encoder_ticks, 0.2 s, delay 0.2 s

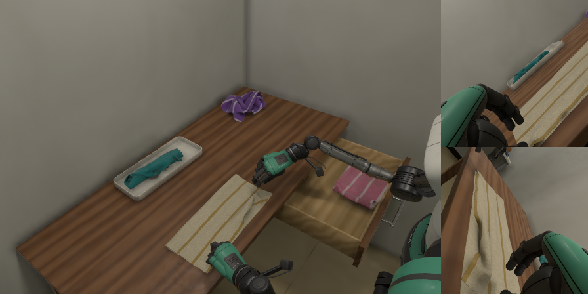R joints 29 30 -11 94 70 -58 -66, 599 -180 841, 47 15 -87, 34 88 33, 26, tips 15 26 124, 23 67 125, 6 67 125, -10 40 66, -22 39 59. L joints 54 68 -73 120 -8 -33 80, 539 163 848, 49 -17 -85, -79 31 -52, 22, tips 15 -28 124, 24 -65 125, 6 -65 125, -10 -41 66, -21 -39 59. Torso joints 223. Base. Camera 195 616 1708, 46 -63 -62, -83 -56 -4
2373,2385,1918,3116,2844,1386,1301,26,15,26,124,23,67,125,6,67,125,-10,40,66,-22,39,59,2660,2818,1212,3419,1957,1675,2956,22,15,-28,124,24,-65,125,6,-65,125,-10,-41,66,-21,-39,59,223,0,0,2048

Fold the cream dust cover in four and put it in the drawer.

2407,2395,1893,3144,2846,1285,1352,25,15,26,124,23,67,125,7,67,125,-10,40,66,-21,39,60,2897,2814,1062,3379,2379,1785,2599,22,15,-28,124,24,-65,125,6,-65,125,-10,-41,66,-21,-39,59,222,0,0,2048
